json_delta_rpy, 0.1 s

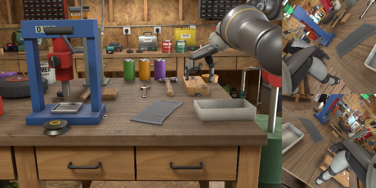R 435 -347 225, 0 0 -100, 100 0 0, 81, tips 13 -10 103, 18 89 104, 3 90 105, -11 90 102, -24 88 86. L 614 -3 172, 5 3 -100, -96 28 -4, 40, tips 13 -3 104, 13 -75 105, 5 -37 63, -9 -34 55, -18 -33 50. Camera 755 914 368, 4 -96 -26, -100 -4 -2

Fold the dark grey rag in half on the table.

{"left": {"position": {"x": 2.8, "y": -12.5, "z": -3.8}, "rotation": {"roll": 0.4, "pitch": -0.6, "yaw": -4.1}, "grip": 0.32, "thumb": {"thumb_x": 0.0, "thumb_y": -3.2, "thumb_z": -0.1}, "index": {"index_x": 0.0, "index_y": 3.2, "index_z": -0.2}}}
